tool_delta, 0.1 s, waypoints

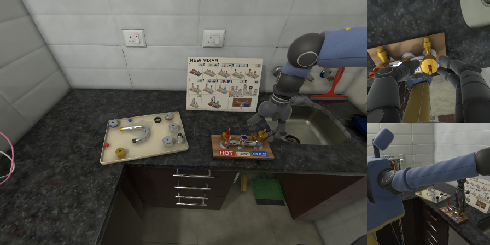R 342 519 460, 0 100 0, 95 0 -30, 42, tips 0 -33 176, 15 32 178, -15 32 178. Base. Head -6 44. Camera 620, 0 70 72, 100 0 0

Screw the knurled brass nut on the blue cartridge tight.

R500500500500500472499t500500500i500500500m500500500 B500500500 E505501
